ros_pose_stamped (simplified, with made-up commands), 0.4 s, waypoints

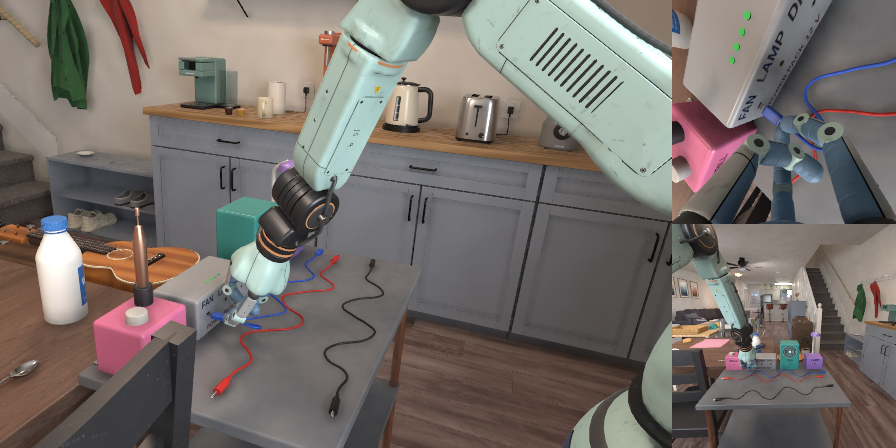R 545 -220 49, 48 -6 -87, -87 10 -49, 12, tips 0 28 102, 6 1 144, -7 1 144. Base. Camera 242 441 471, 19 -92 -34, -97 -23 6
pose: {position: {x: 0.5446, y: -0.2196, z: 0.0486}, orientation: {x: -0.644, y: 0.722, z: -0.191, w: 0.165}}
gripper: {position: 0.0115}
thumb: {thumb_x: 0.0000, thumb_y: 0.0284, thumb_z: 0.1022}
index: {index_x: 0.0061, index_y: 0.0008, index_z: 0.1439}
middle: {middle_x: -0.0066, middle_y: 0.0008, middle_z: 0.1439}
base: {forward: 0.0000, left: 0.0000, turn_left: 0.000}

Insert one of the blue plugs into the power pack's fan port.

pose: {position: {x: 0.5477, y: -0.2205, z: 0.0489}, orientation: {x: -0.644, y: 0.722, z: -0.191, w: 0.166}}
gripper: {position: 0.0129}
thumb: {thumb_x: 0.0000, thumb_y: 0.0281, thumb_z: 0.1024}
index: {index_x: -0.0094, index_y: -0.0024, index_z: 0.1345}
middle: {middle_x: 0.0063, middle_y: 0.0003, middle_z: 0.1373}
base: {forward: 0.0000, left: -0.0001, turn_left: 0.000}
